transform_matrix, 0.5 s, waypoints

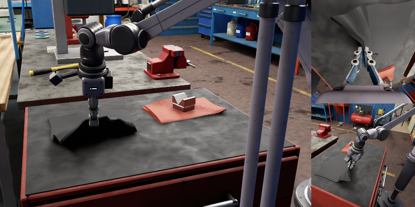R 464 365 73, 28 -1 -96, 95 -13 28, 3. Camera -351 478 411, 89 -31 -34, -33 -94 0
matrix: 0.126 0.952 0.280 0.464 0.992 -0.130 -0.007 0.365 0.030 0.278 -0.960 0.073; gripper: 0.003

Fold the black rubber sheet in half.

matrix: 0.109 0.977 0.182 0.471 0.994 -0.110 -0.005 0.365 0.016 0.181 -0.983 0.087; gripper: 0.000
